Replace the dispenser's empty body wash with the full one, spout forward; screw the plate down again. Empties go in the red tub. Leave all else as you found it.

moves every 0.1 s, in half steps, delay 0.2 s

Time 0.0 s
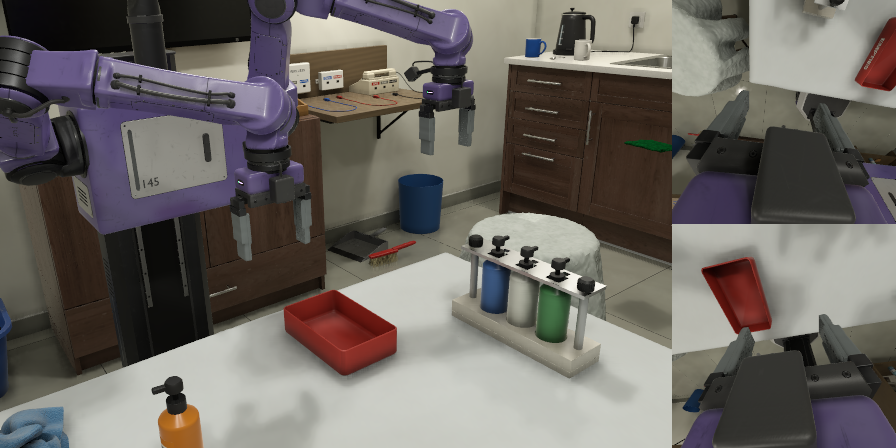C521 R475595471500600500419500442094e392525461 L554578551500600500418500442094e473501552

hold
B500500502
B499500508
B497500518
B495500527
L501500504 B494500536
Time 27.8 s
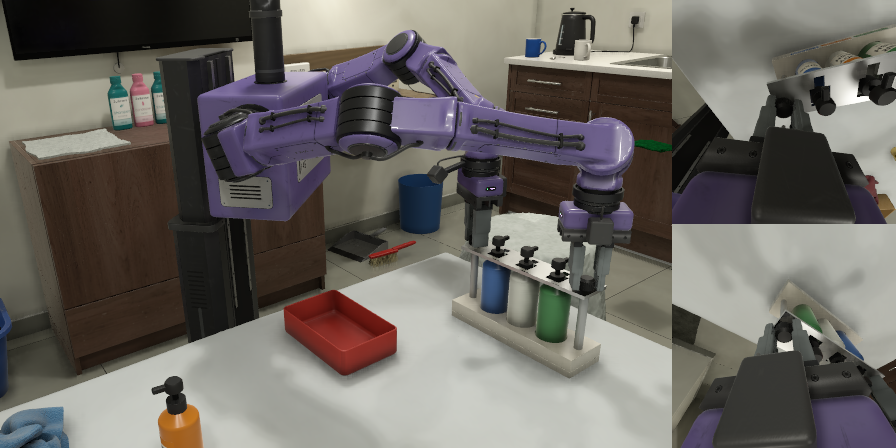C521 R596612465500600500400500505025e513545468 L563612512500600500528500404024e539536589

R502500501500440500500 L500500500500440500500
R502500501500468500500
hold
hold
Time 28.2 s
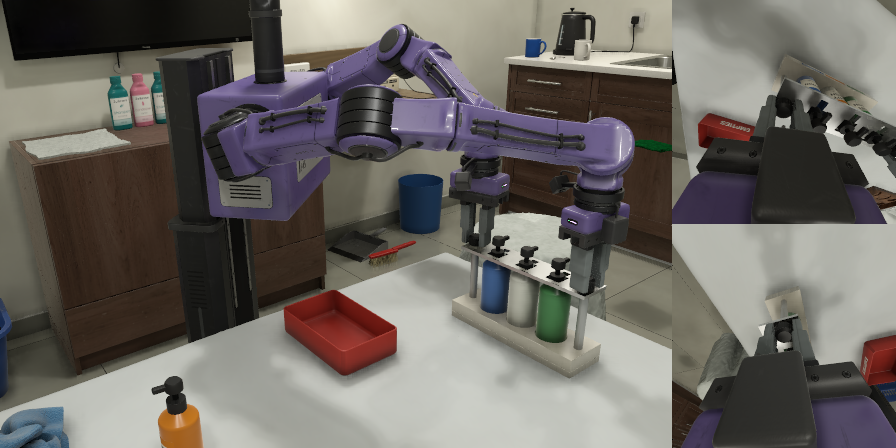C521 R596612465500600500415500448025e513546468 L563612512500600500577500437024e536533588

hold
hold
R500500500500524500510 L498500499500522500510
R500500500500550500509 L498500499500548500500
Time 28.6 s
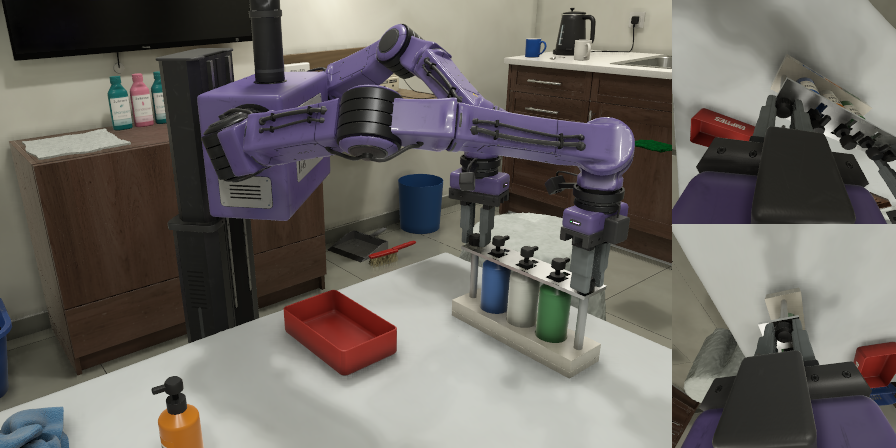C521 R596612465500600500418500443025e513546468 L563612512500600500580500440024e536533587

R500500500500588500500 L499500502500586500500e521516514
R499500502500616500500 L499498502500614500500
R499498502500634500500 L499498502500634500500
R499498502500642500500e501492504 L500500500500640500500e528534516
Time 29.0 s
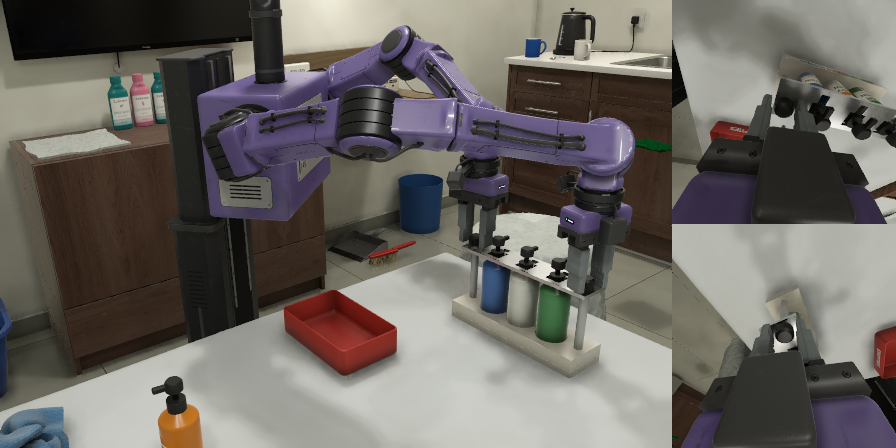C521 R596612465500600500402500480034e513546468 L563612512500600500551500414034e538535589

R500500500500644500500 L502500501498644499500
R500500500500644500500 L500500500498644499500
R500500500500644500500 L502500501498644499500e524538515
R500498500500644500500 L500500500500644500500
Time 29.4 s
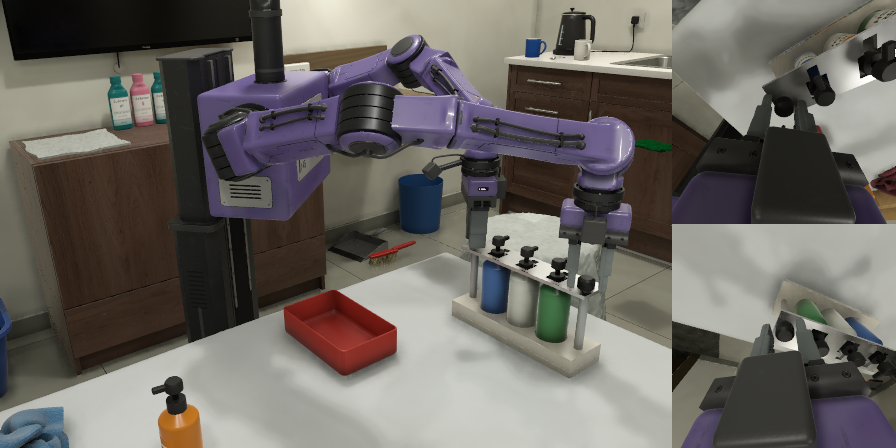C521 R596612465500600500417500556034e513545469 L563612512500600499474499404034e543540592

R500500500500646500500 L500500500500644500500
R500500500500646500500 L500500500501644498500e515538505
R500500500500644500500 L500500500499644497500
R500500500500644500500 L500500500498644499500e515542505
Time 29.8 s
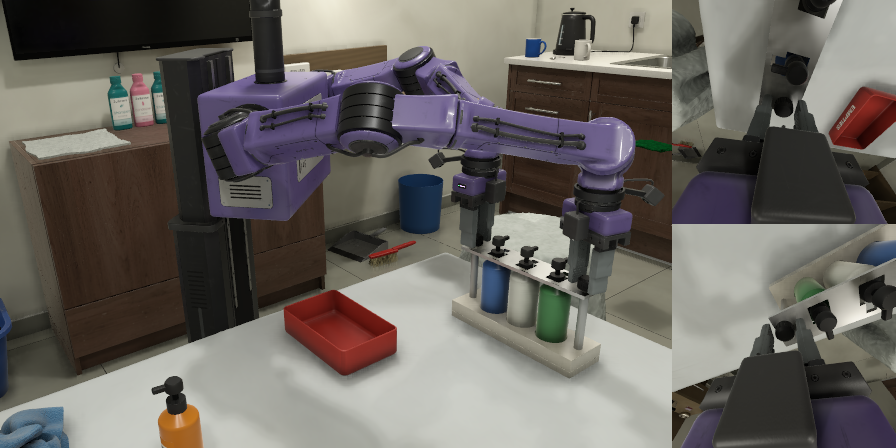C521 R596612465500600500485500599034e513545469 L563612512500600500411500453034e545546593

R500500500500644500500 L499500502498644499500
R500500500500646500500 L500500500500644500500e509542503
R500498500500644500500 L500500500499644497500
R499498502500644500500 L500500500498644499500e508540503
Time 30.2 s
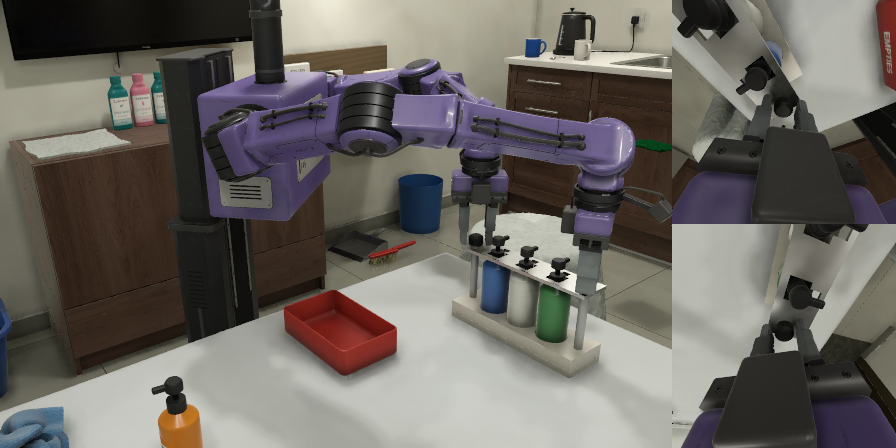C521 R596612465500600500553500585034e513545469 L563612512500600499403500523034e547551594

R499498502500644500500 L499500502498644499500
R499500502500646500500e502490507 L499500502500644500500e504540499
R500500500500646500500 L500500500499644497500
R500500500500644500500 L500500500499644497500e501538496
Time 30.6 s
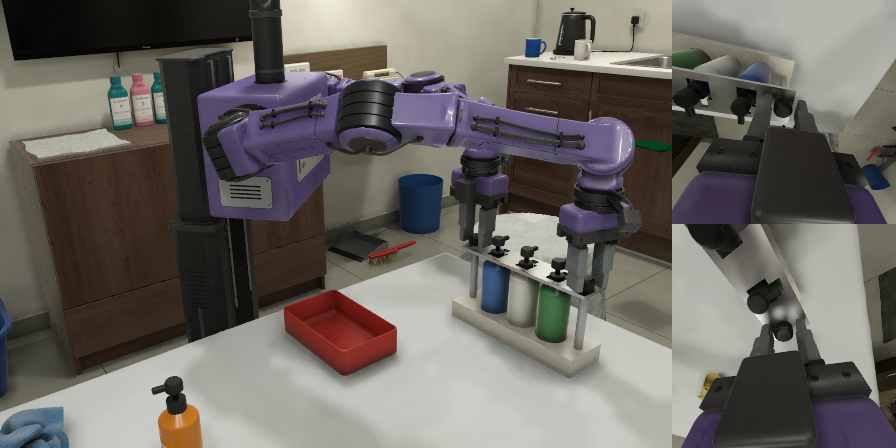C521 R596612465500600500598500519034e513544469 L563612512499600499450500587034e549557595

R500500500500644500500 L498500499499644497500
R500500500500644500500e501498503 L500500500500644500500e497538497
R500500500500646500500 L500500500500644500500
R498500499502642501500 L500500500500642500500e494538494
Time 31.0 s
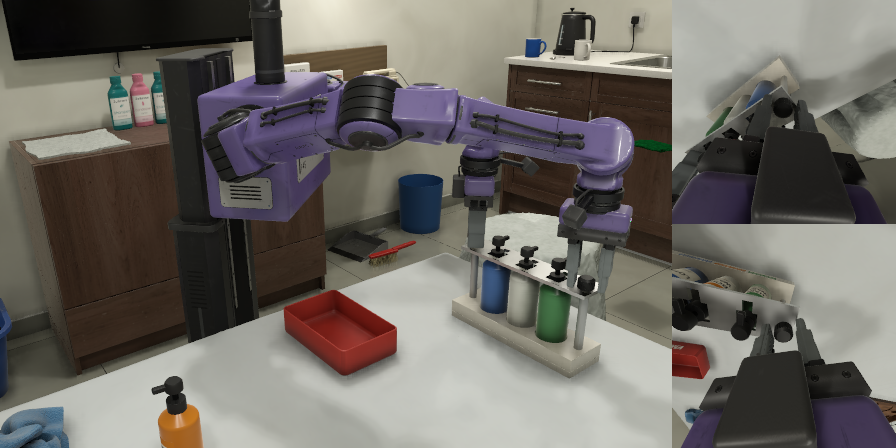C521 R596612465501600500581500441034e513543470 L563612512500600500529500596034e549563595

R498500499502622501500 L500500500498622499500
R500498500500596500466 L500500500498596499466
R500498500500562500500 L500500500498562499500
R500498500500530500500 L500500500500530500500
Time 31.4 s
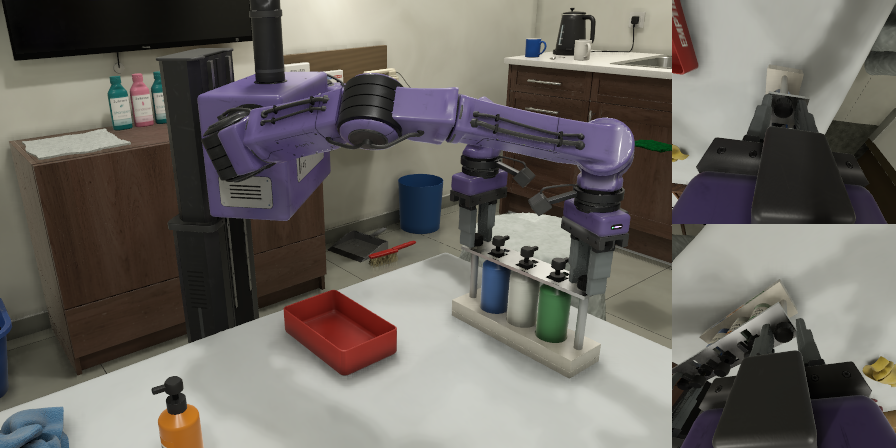C521 R596613465500600500518500402034e513543471 L563612512499600500587501549034e548569594

R500498500500492500500 L498500499500492500500
R500498500500456500500 L498500499500456500500e501494503
R500498500498416499500 L498500499500416500500
R500498500500386500500 L498500499500386500500e505474504
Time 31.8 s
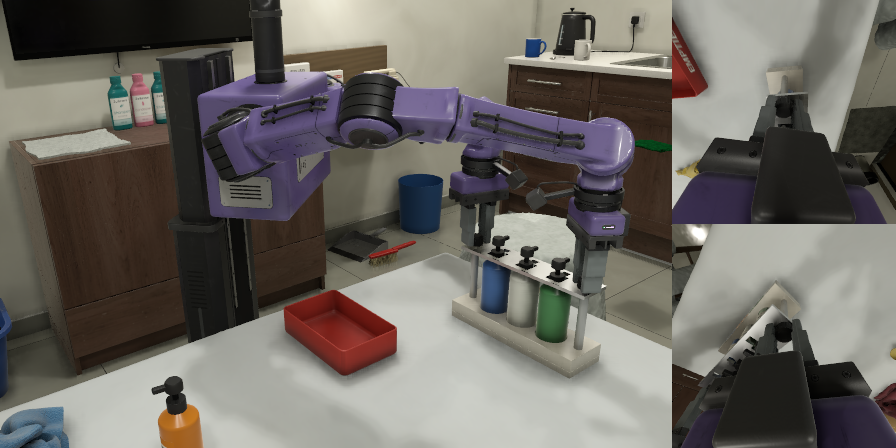C521 R596613465500600500503500400024e513542471 L563612512500600500593501536025e548570593

R500498500500366500500 L500500500502366501500e503470503
R501498498500358500500 L500500500502358501500
R501498498500356500500e500502500 L500500500502356501500e501468503
R501498498498354499500 L499500502502354501500
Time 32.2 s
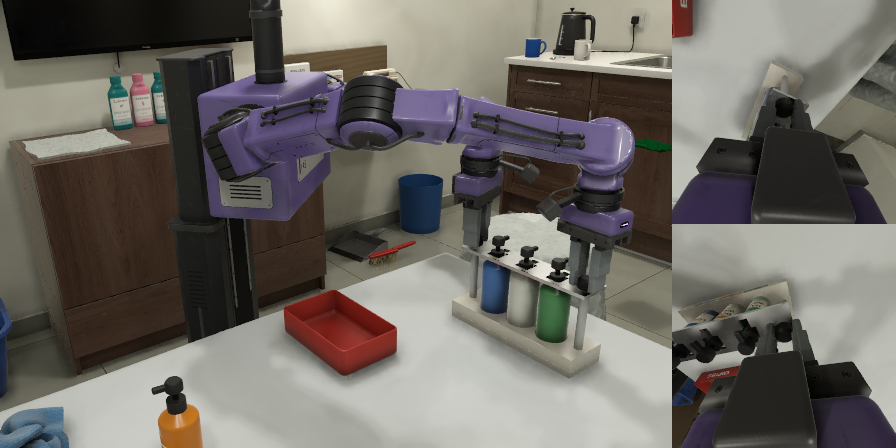C521 R596612465500600500561500421024e513543470 L563612512500600499555501584025e549566594

R501498498498354499500 L499500502502354501500e499466502
R501498498500354500500 L499500502501354503500
R501498498500356500500 L499500502501356503500e497466497
R501498498501356498500 L499500502501356503500
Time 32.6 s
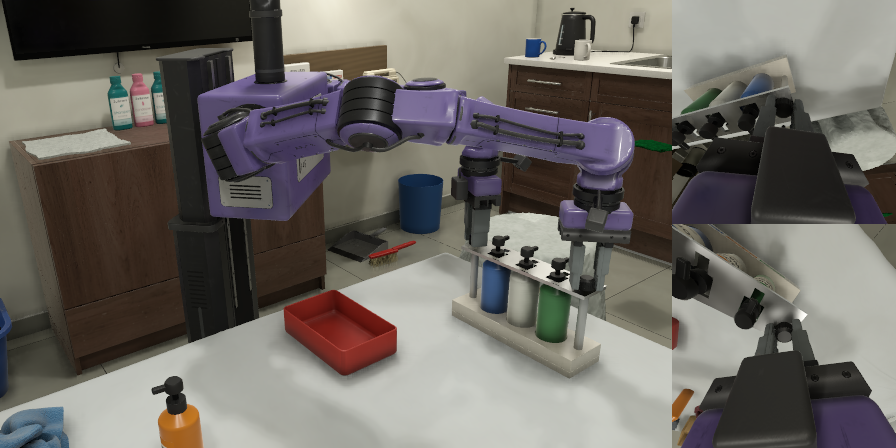C521 R596612465500600500600500491024e513543470 L563612511500600499476501597025e549560595

R501498498501354498500 L499500502501356503500e494466494
R503498499499354497500 L499500502501354503500
R503498499499354497500 L499500502501354503500e491468495
R503498499501354498500 L499500502501354503500
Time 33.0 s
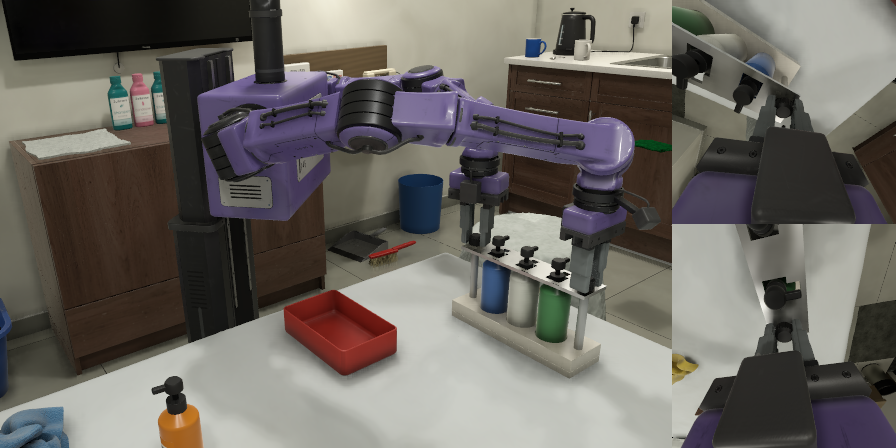C521 R596612465500600500575500567024e513544470 L563612511501600499413501549025e548554595

R503498499500354500500 L499500504501354504500
R503498499500354500500 L499500504501356504500e486462491
R503498499501356498500 L497500503501356504500
R503498499501356498500 L497500503501356504500e484468490
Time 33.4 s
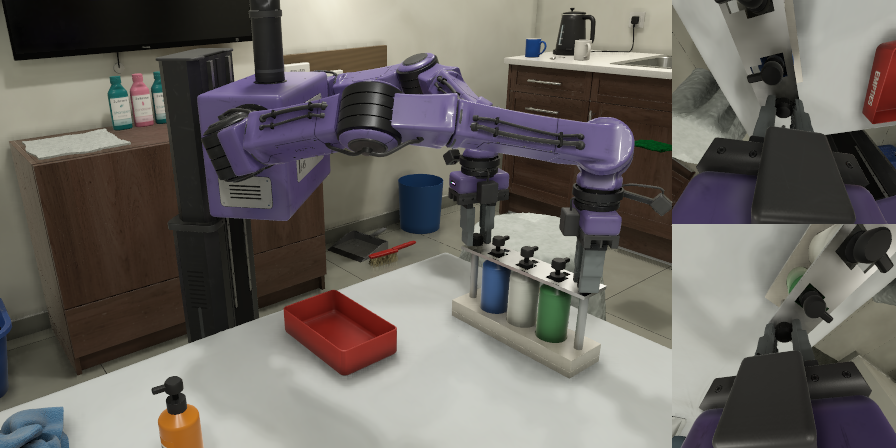C521 R596612465500600500502500600024e513544469 L563612511501600499405501469025e546548594

R503498499501354498500 L497500501501354503500
R503498499500354500500 L497500501501354503500e481472489
R502498501500354500500 L497500501501356503500
R502498501500354500500 L497500501499356502500
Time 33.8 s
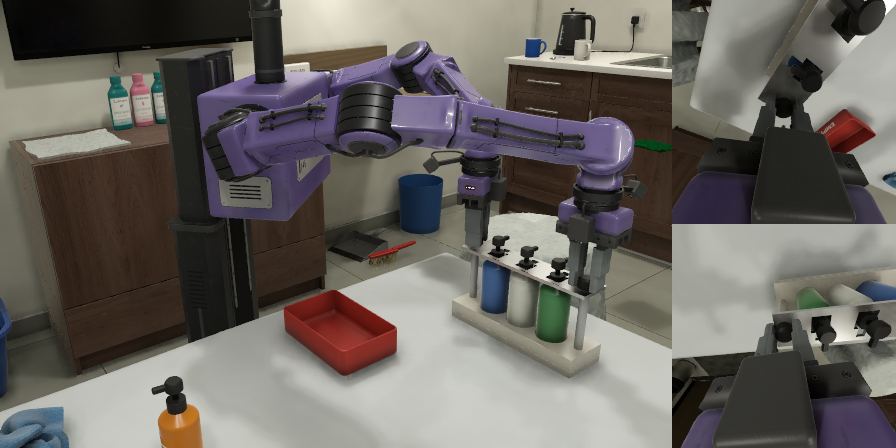C521 R596612465500600500428500570024e513545469 L563612511501600500458500409025e544542592

R502498501500354500500 L497500501499356502500e473466486
R502498501500358500500 L497500501499358502500
R502498501500378500500 L497500501499378502500
R502498501500404500500 L497500501499404502500e483482490
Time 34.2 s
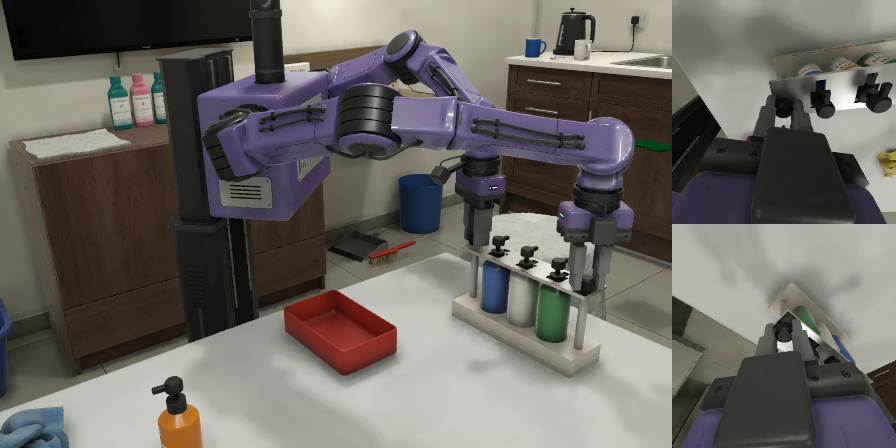C521 R596612465500600500400500495024e513545468 L563612512500600500538500407025e540537590

R502498501500440500500 L497500501500440500500
hold
R500498500500488500500
hold
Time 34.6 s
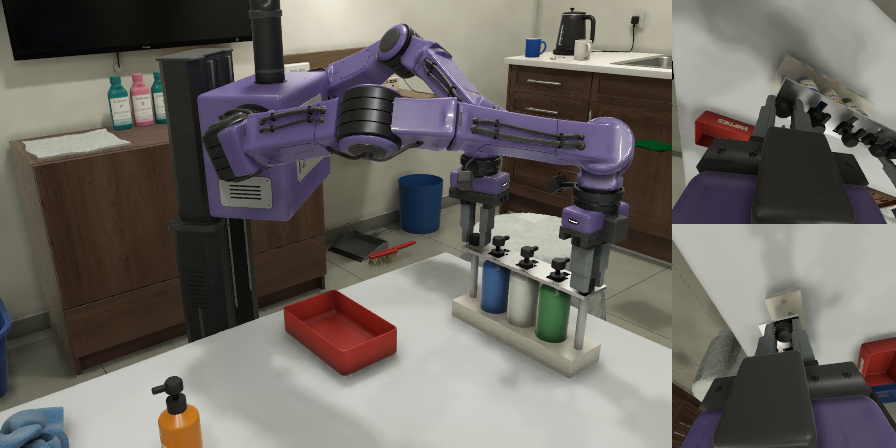C521 R596612465500600500416500446024e513546468 L563612512500600499579499439025e536533588

hold
hold
R500498500500524500510 L498500499500524500510
R500498500500550500500 L498500499500550500509
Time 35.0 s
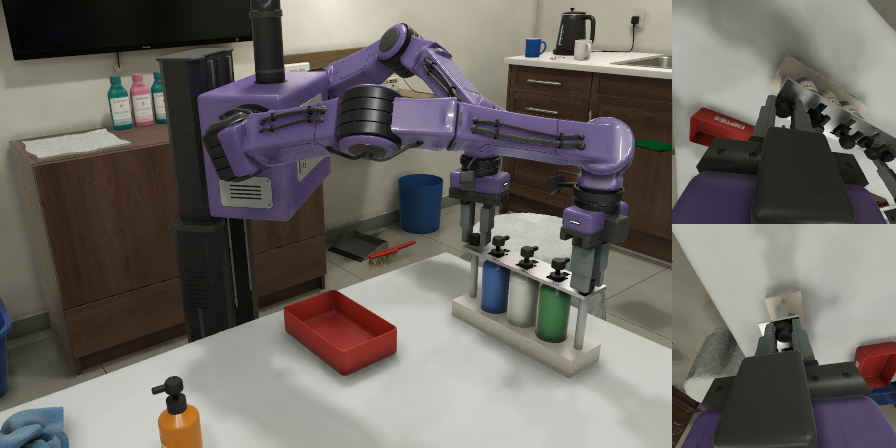C521 R596612465500600500418500443024e513545468 L563612512500600499581499441025e536533588

R499500502500588500500 L498500499500588500500
R499502502500616500500 L499498502500616500500e526526516
R501502503500634500500e501494504 L499500502500634500500
R502500501500642500500 L500500500500642500500
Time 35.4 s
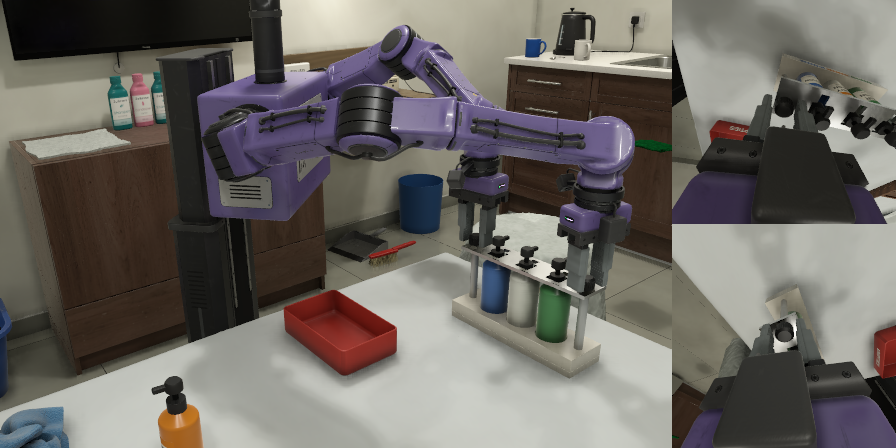C521 R596612465500600500404500471034e513545468 L562612512500600500559500419034e537534588

R500498500500644500500 L502500501500644500500e527536514
R500500500500644500500 L500500500498644499500
R498500499500644500500 L500500500498644499500e524538515
R500500500500644500500 L500500500498644499500
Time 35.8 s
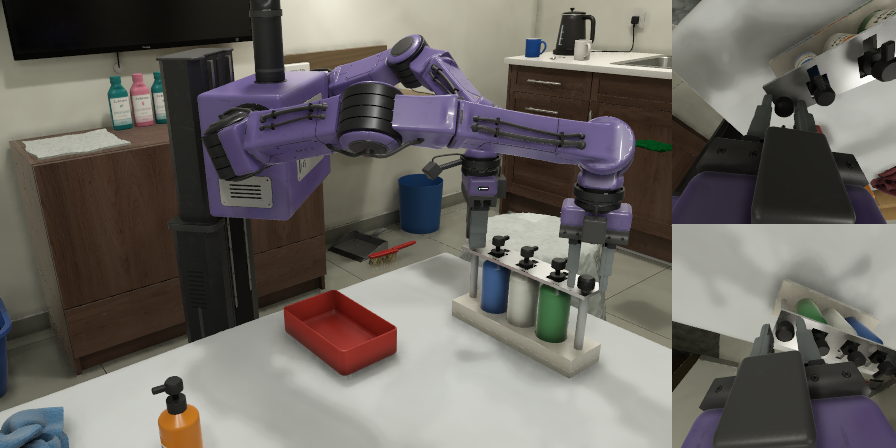C521 R596612465500600500412500548034e513545469 L563612512500600500483500401034e541539591

R500500500500644500500 L502500501501644498500e518540509
R500498500500644500500 L500500500501644498500
R500498500500646500500 L500500500501644498500e514540507
R500500500500646500500 L500500500498644499500
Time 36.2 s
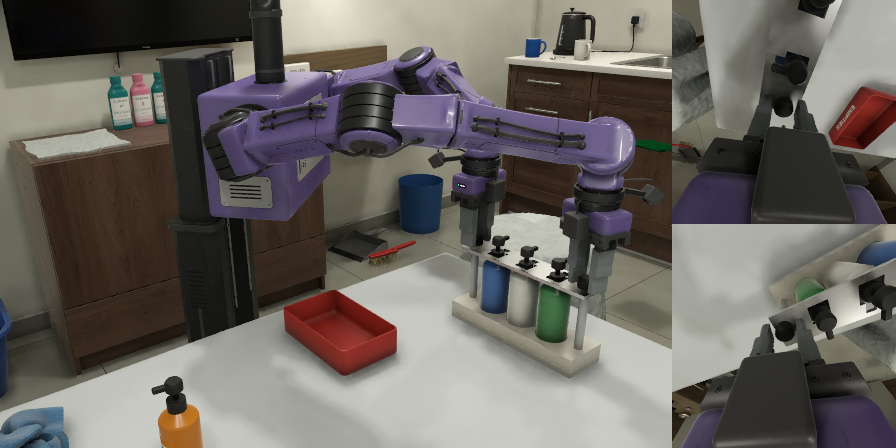C521 R596612465500600500475500597034e513545469 L563612512500600500417500445034e545545593

R500500500500646500500 L499500502498644499500e514540509
R500500500500644500500 L499500502498644499500
R499498502500644500500 L500500500500644500500e506538502
R499498502500644500500 L500498500501644498500
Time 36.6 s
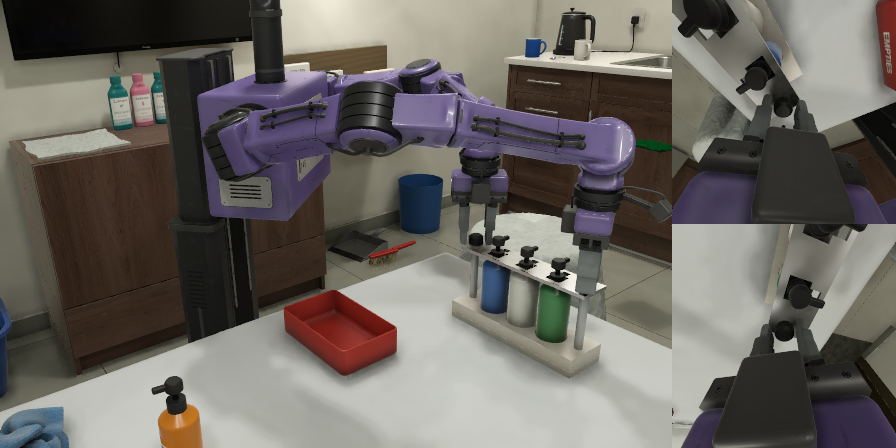C521 R596612465500600500562500578034e513544469 L562612512500600499405500533034e548553595

R499500502500644500500 L500500500501644498500e504540501
R500500500500644500500 L500500500498644499500
R500500500500644500500e502492507 L500500500498644499500e504542501
R500500500500646500500 L500500500498644499500
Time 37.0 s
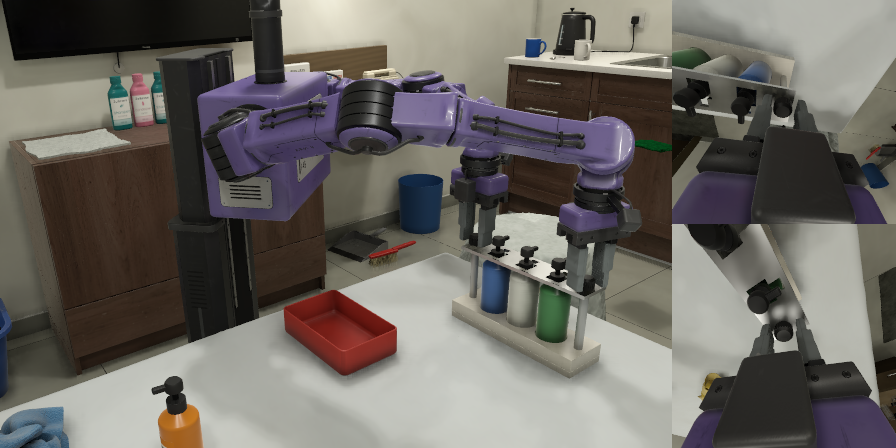C521 R596612465500600500600500509034e513544469 L562612512500600500459500591034e549559594

R500500500500646500500e501494504 L500500500498646499500e501538498
R500500500500646500500 L500500500498646499500
R500498500500644500500 L500500500498644499500e497538497
R500500500502640501500 L500500500499640497500
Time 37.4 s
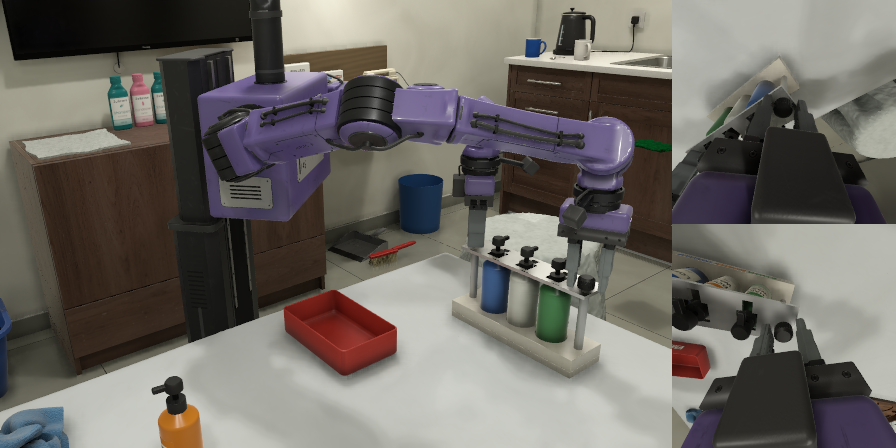C521 R596612465500600500581500441034e513543470 L563612512500600500529501596034e549563594

R500500500502622501500 L498500499499622497500
R498500499500596500466 L500500500501596498466e494522498
R498500499500562500500 L498500499500562500500
R498498499500530500500 L500500500500530500500
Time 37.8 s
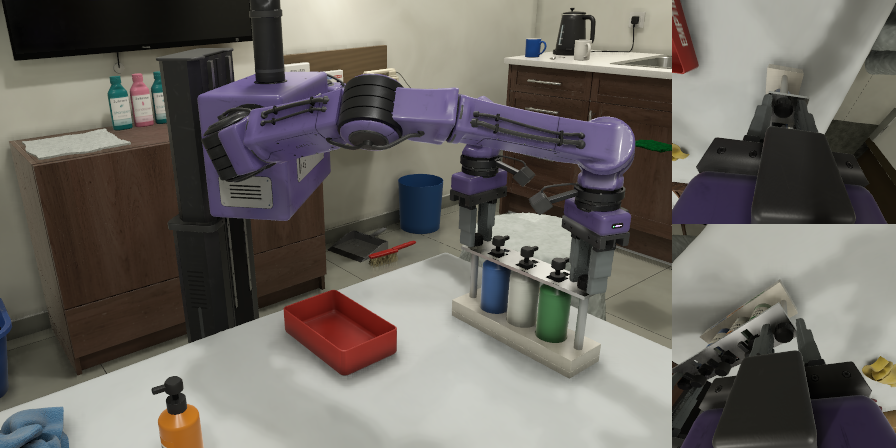C521 R596612465500600500518500402032e513543471 L563612512500600499587500549031e548568594

R498498499500492500500 L498500499500492500500
R498498499500456500500 L500500500500456500500
R498498499500416500500 L500500500500416500500e504482501
R498498499500386500500 L500500500502384501500
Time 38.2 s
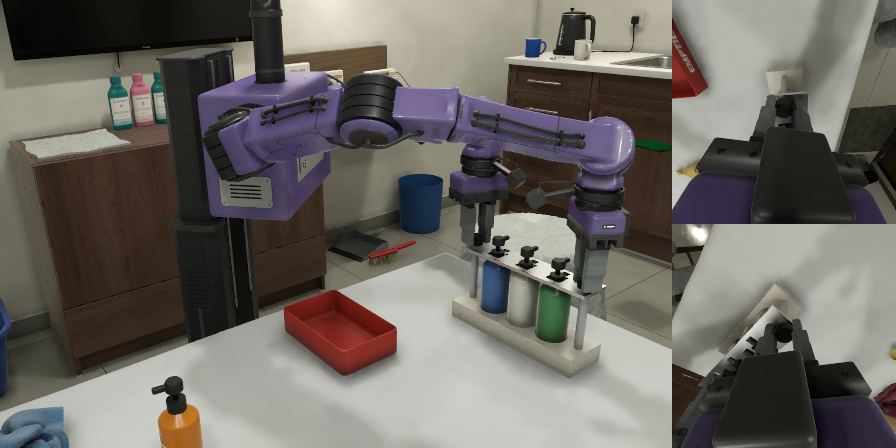C521 R596612465500600500507500400025e513543471 L563612512500600499592500539024e548569594

R498498499498366499500 L500500500502366501500e502472505
R498498499498358499500 L500500500502358501500
R499498497498354499500e497502497 L500500500502356501500e503468503
R499498497498354499500 L499500502502354501500
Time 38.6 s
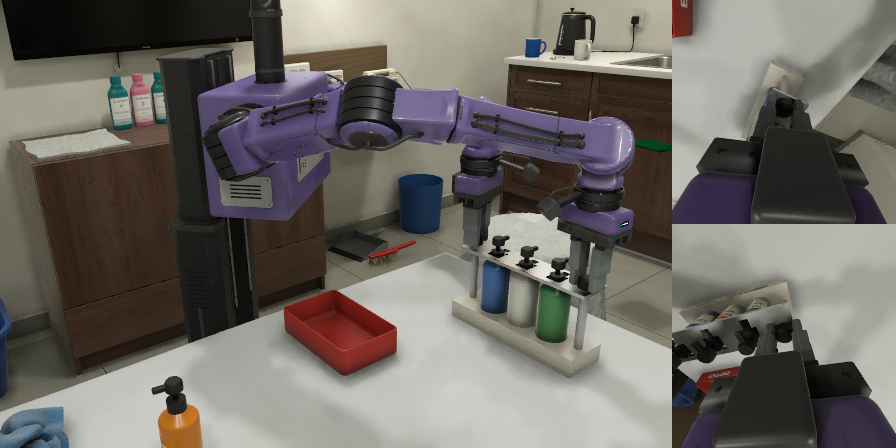C521 R596612465500600500568500427025e513543470 L563612512500600500546500589024e549565594

R501498498498352499500 L499500502502354501500e499468502
R501498496498352499500 L499500502502356501500
R501498496498352499500 L499500502501356503500e497466501
R501498496499354497500 L499500502501356503500
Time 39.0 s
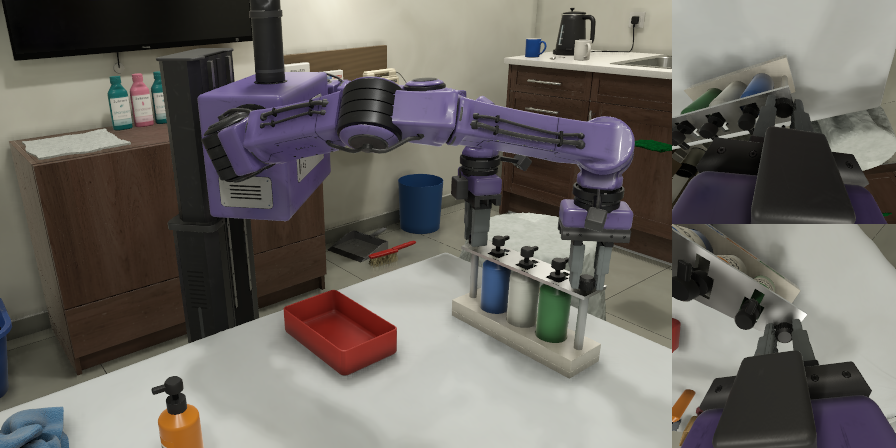C521 R596612465500600500600500500025e513544470 L563612511500600499466501594024e549559595

R501498496499354497500 L499500502501354503500e494464498
R501498496499354497500 L499500502501354503500
R503498497501354498500 L499500502501354503500e491464495
R503498497501352498500 L499500504501356503500
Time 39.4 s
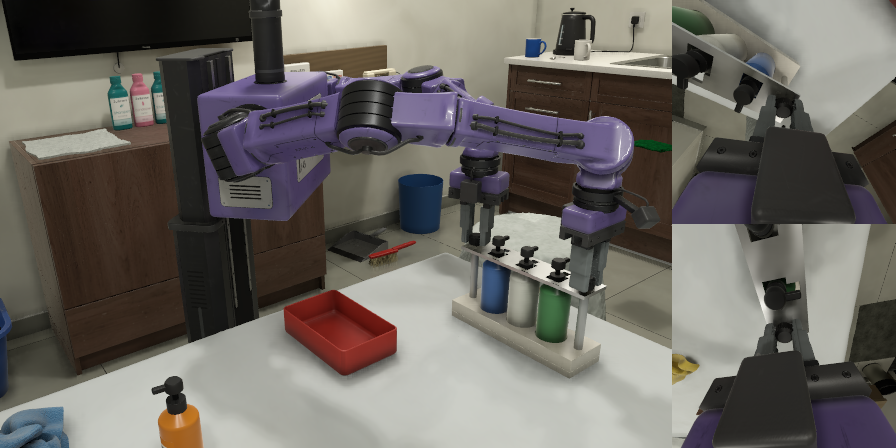C521 R595612465500600500568500573025e513544469 L563612511500600499408501539024e548553594

R503498497501352498500 L499500504503356503500e487466493
R503498497501352498500 L499500504503356503500
R503498499501354498500 L497500503501354503500e484466490
R504498499501354498500 L497500503501354503500
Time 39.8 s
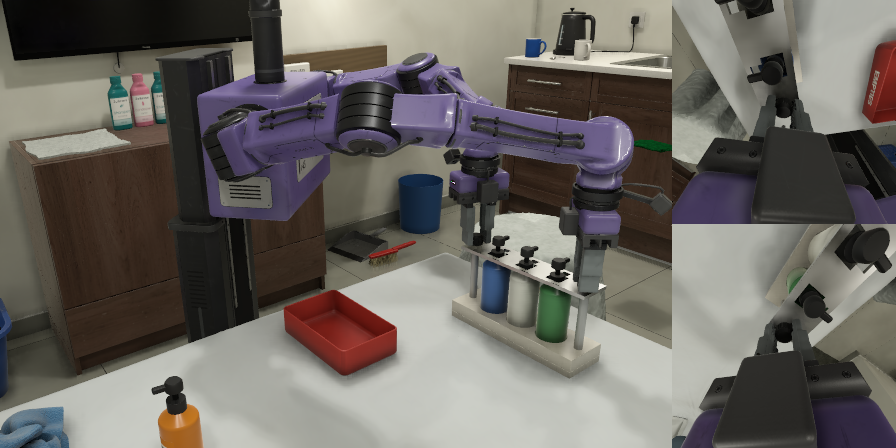C521 R595612465500600500492500600025e513544469 L563612511501600499409500459024e546547593

R504498499501354498500 L497500503501356503500e482468491
R504498501500352500500 L497500503501356504500
R504498501500352500500 L497500501499356504500
R504498501500352500500 L497500501499356502500e477468487
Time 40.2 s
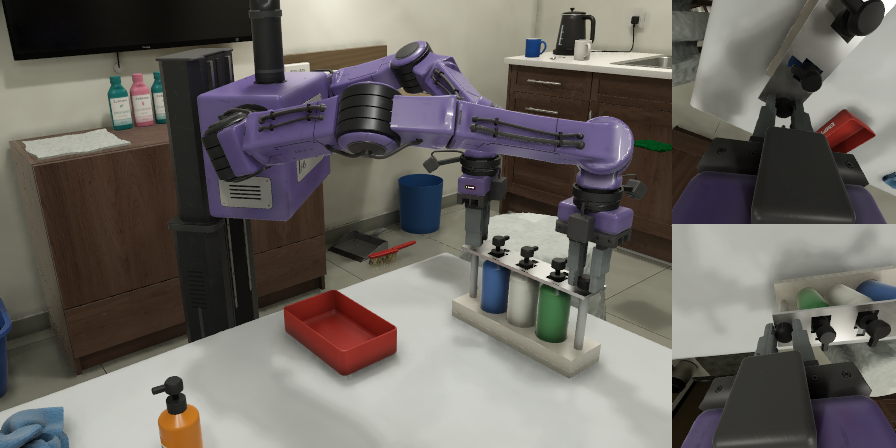C521 R595612465500600500429500570025e513545469 L563612511501600500458500409024e544542592

R502498501500354500500 L497500501499356502500
R501498503500356500500 L497500501499358502500
R501500503500376500500 L497500501500378500500e476474485
R501500503500402500500 L498500499502404501500
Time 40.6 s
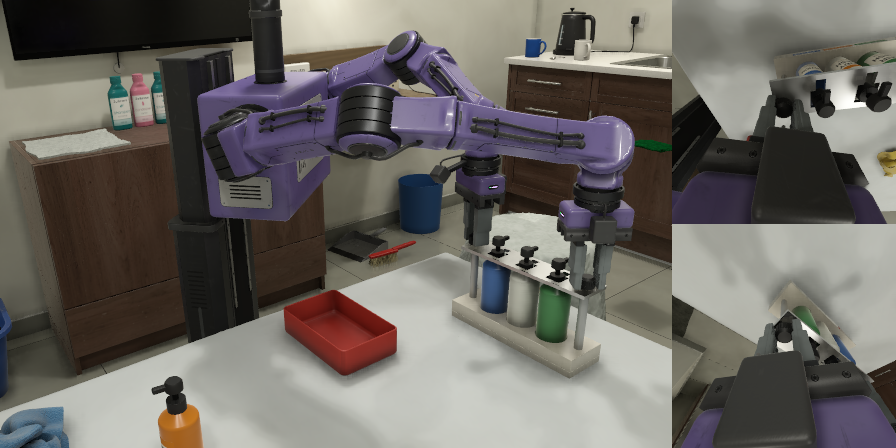C521 R596612465500600500400500495025e513545468 L563612512500600499538499407024e540537590

R499498502500440500500 L498496499500440500500
R499494502 L500494500
hold
hold
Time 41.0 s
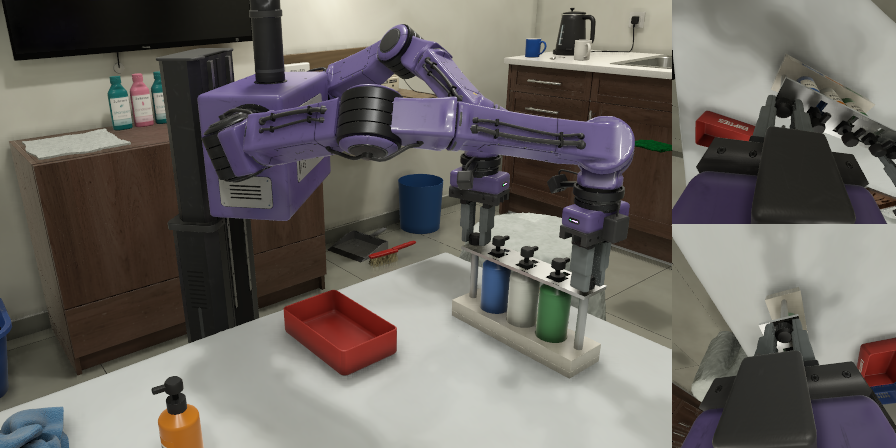C521 R596612465500600500416500446025e513545468 L563611512500600500579500438024e536533588

hold
L500498500
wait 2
R498482499 L499484504500502500500
R489470494 L500470513500506500500
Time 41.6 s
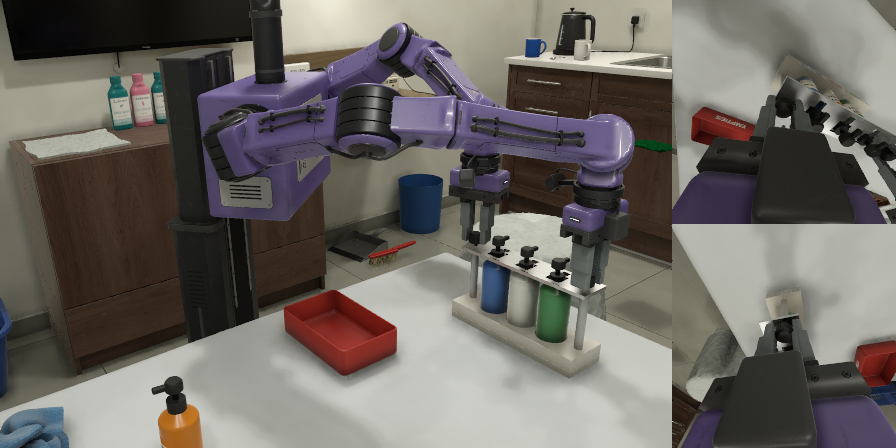C521 R596611465500600500417500444025e512545468 L563611512500600499580500440024e536533588

R462466476 L505468544500514500500
R428476453e432462442 L507478581502520501500e522456574
R393494430 L511496619502524501500e533452605
R378514420 L511516636502528501500e534460618
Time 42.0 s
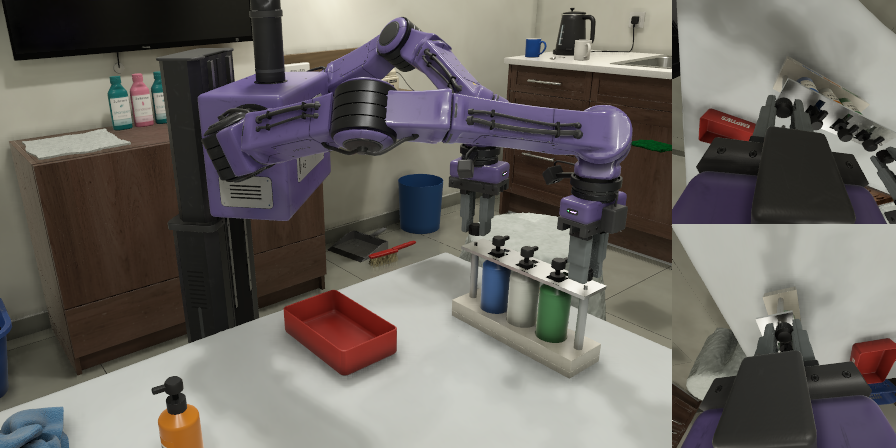C521 R593607463501600500417500444025e510543467 L563607515500600499577499437024e536530590

R391550431 L511554623502530501500e535486598
R418590450501500503500 L508594592502532501500e537516562
R453634471 L505636553501532503500e540552519
R478662484 L502660524502532501500e540574489
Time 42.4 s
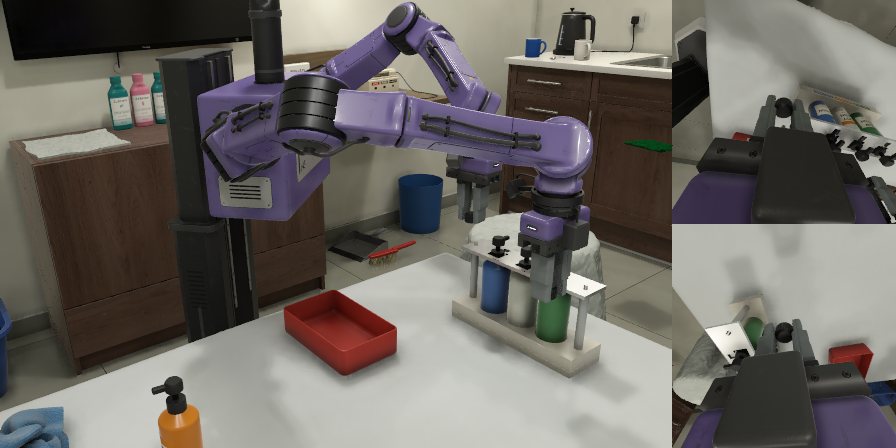C521 R575611451501600500417501444025e494539453 L565611535501600500567499425024e541523608

R494666494 L499660508500530500500e535584472
R498648499 L499644502500526500500e526580469
R499610502 L497608501498516499500e517562476
R499574502 L497572501e511544487
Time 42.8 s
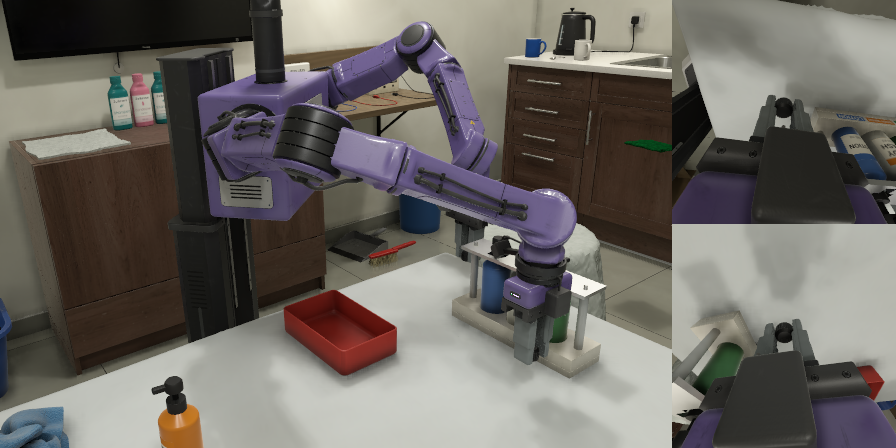C521 R571639448499600500417499444025e494551449 L565638540499600501551501414024e549537607

R500538500 L500538500e505522493
hold
R500504500 L500504500
hold
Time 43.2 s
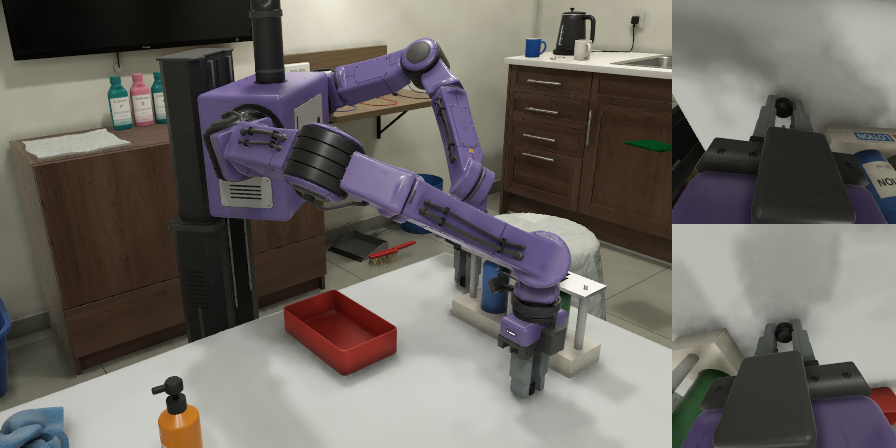C521 R571648448500600500417500444025e496555450 L565648540500600500548500412024e550542605

hold
R499500502500500500519 L500500500500502500520
hold
hold
hold
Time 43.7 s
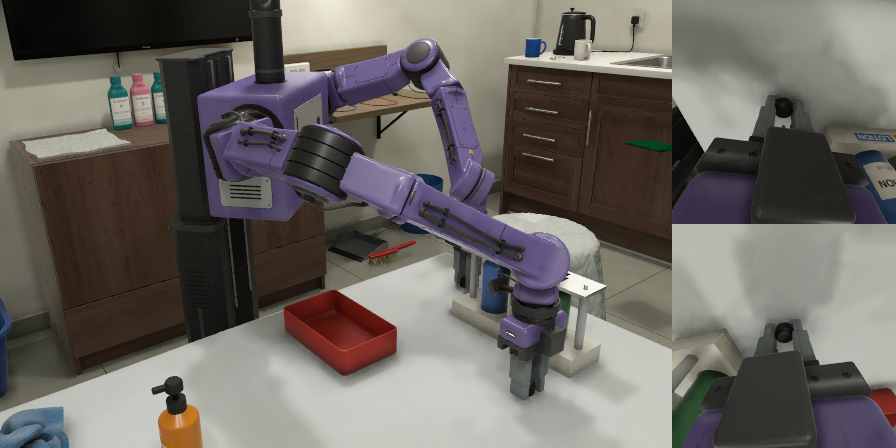C521 R571648448500600500417500444039e496555450 L565648540500600500548500412039e550542605

R500488500 L500490500500504500500
R500470500500504500500 L500472500500512500500
R500434500500518500500 L502436501500528500532
R500390500500540500500 L504392501500548500500e498456542
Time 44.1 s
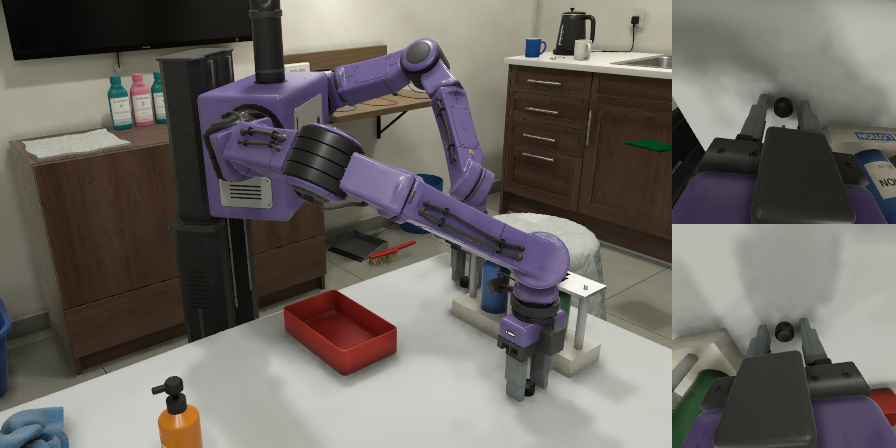C521 R571648448500600500417500444044e496555450 L565647540500600500546500411044e550542605

R500356500500570500500 L519360500500566500500e498456552
R500336500500602500500 L544344501500580500500e502468554
R499334502500626500500 L578354500500586500500e507490541
R500338500502636501500 L615374499500588500500e510514519
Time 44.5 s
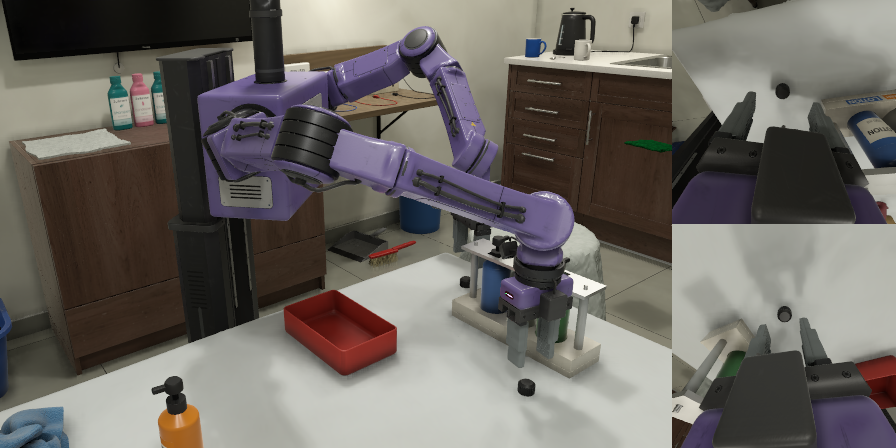C521 R571630448501600500406500467044e492548449 L567630540500600500521500402076e550536610

R500360500502624501500 L640398501500584500500e513536492
R500392500501598503500 L651414501500580500500e512550466
R500430500499564502500 L635432502500568500500
L606450502500552500500
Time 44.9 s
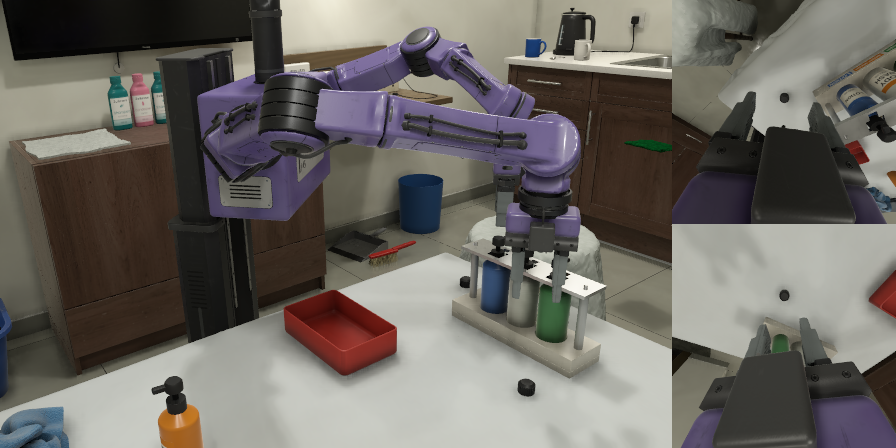C521 R571603448501600500410501543044e487537451 L588608540500600500467500406076e552538614

R500488500500514500500 L570470501500534500500
L536484500501518498500
hold
hold
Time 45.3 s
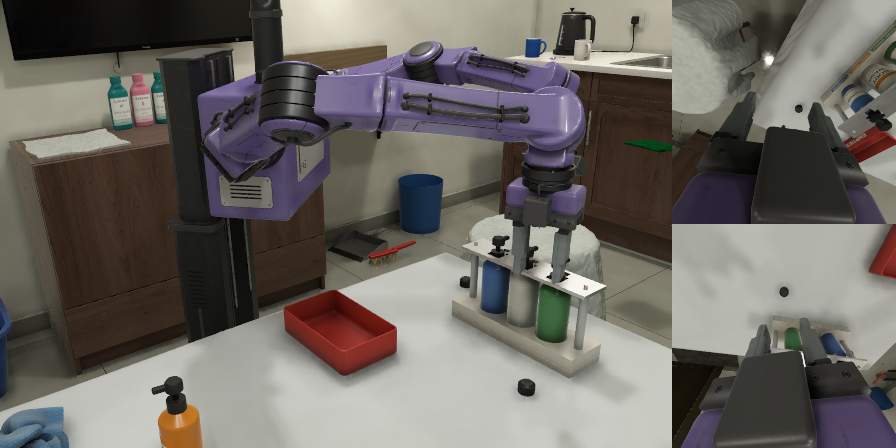C521 R571598448500600500417500556044e487535451 L602601540499600500446499416076e551543607

hold
L500500500500500500500
hold
L500500500
hold
B500500499
B500500491
B500500476
